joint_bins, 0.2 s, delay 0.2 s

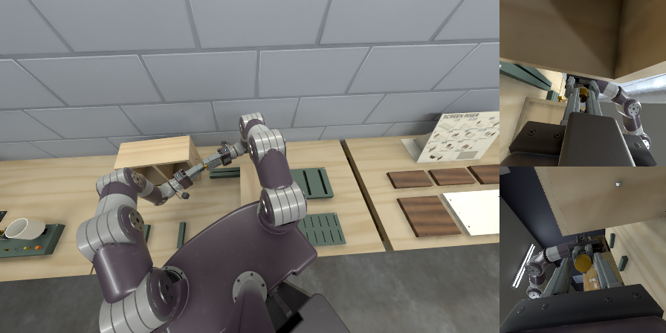R joints 19 73 29 63 -104 -94 -75, 461 -100 971, 7 100 0, 0 0 -100, 44. L joints -5 72 27 74 -77 -89 98, 462 -68 971, 13 -99 0, 1 1 100, 15. Torso joints 821. Base. Head -34 60. Camera -1 -38 1680, 41 -28 -87, -57 -82 0

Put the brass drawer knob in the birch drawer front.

128 128 128 128 128 128 128 109 128 128 128 128 128 128 128 0 128 128 128 128 128 128
